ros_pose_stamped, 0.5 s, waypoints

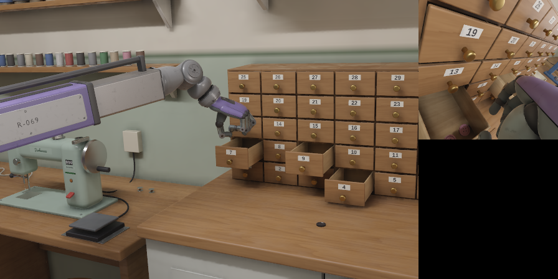R 779 259 157, 12 13 -98, 96 -26 9, 10, tips 17 27 104, 17 68 106, 6 36 87, -8 32 78, -18 33 70. Camera 339 -1045 474, 26 94 -23, 96 -28 -5
pose: {position: {x: 0.7787, y: 0.2591, z: 0.1570}, orientation: {x: -0.789, y: -0.607, z: -0.088, w: 0.012}}
gripper: {position: 0.0101}
thumb: {thumb_x: 0.0169, thumb_y: 0.0269, thumb_z: 0.1043}
index: {index_x: 0.0174, index_y: 0.0684, index_z: 0.1057}
middle: {middle_x: 0.0064, middle_y: 0.0357, middle_z: 0.0867}
ring: {ring_x: -0.0084, ring_y: 0.0317, ring_z: 0.0778}
little: {little_x: -0.0184, little_y: 0.0325, little_z: 0.0702}

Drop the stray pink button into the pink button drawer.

pose: {position: {x: 0.7269, y: 0.2078, z: 0.1934}, orientation: {x: -0.790, y: -0.607, z: -0.087, w: 0.013}}
gripper: {position: 0.0098}
thumb: {thumb_x: 0.0168, thumb_y: 0.0277, thumb_z: 0.1050}
index: {index_x: 0.0174, index_y: 0.0676, index_z: 0.1057}
middle: {middle_x: 0.0064, middle_y: 0.0359, middle_z: 0.0868}
ring: {ring_x: -0.0084, ring_y: 0.0315, ring_z: 0.0769}
little: {little_x: -0.0182, little_y: 0.0328, little_z: 0.0709}
